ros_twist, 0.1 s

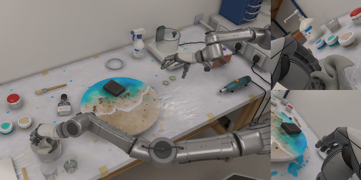R 633 247 156, 26 27 -93, 66 65 38, 104, tips 9 -10 133, 25 113 135, 7 112 135, -11 113 131. L 601 955 75, 21 27 -94, -58 -74 -34, 14, tips 17 -41 130, 24 -68 133, 6 -73 134, -11 -73 131. Camera -196 1005 1084, 61 -39 -70, -51 -86 3

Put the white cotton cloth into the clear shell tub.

right_twist: {linear: {x: 0.000, y: 0.000, z: 0.000}, angular: {x: 0.00, y: 0.00, z: 0.00}}
right_gripper: {position: 0.104}
right_thumb: {thumb_x: 0.000, thumb_y: 0.000, thumb_z: 0.000}
right_index: {index_x: 0.000, index_y: 0.000, index_z: 0.000}
right_middle: {middle_x: 0.000, middle_y: 0.000, middle_z: 0.000}
right_ring: {ring_x: 0.000, ring_y: 0.000, ring_z: 0.000}
left_twist: {linear: {x: -0.020, y: -0.033, z: 0.209}, angular: {x: 0.00, y: 0.00, z: 0.00}}
left_gripper: {position: 0.041}
left_thumb: {thumb_x: -0.040, thumb_y: 0.266, thumb_z: 0.063}
left_index: {index_x: 0.005, index_y: -0.212, index_z: 0.037}
left_middle: {middle_x: 0.000, middle_y: -0.175, middle_z: 0.023}
left_ring: {ring_x: 0.000, ring_y: -0.173, ring_z: 0.010}
